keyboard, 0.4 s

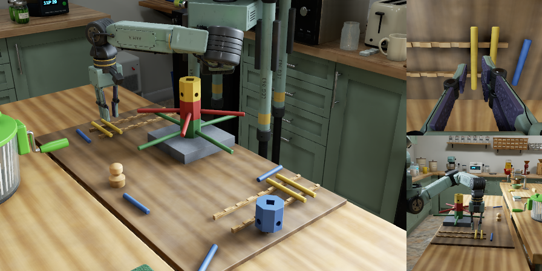R -287 550 1332, 0 100 0, -78 0 -63, 22. Base. Camera 621, 0 43 90, 100 1 0

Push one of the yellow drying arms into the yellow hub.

> f7
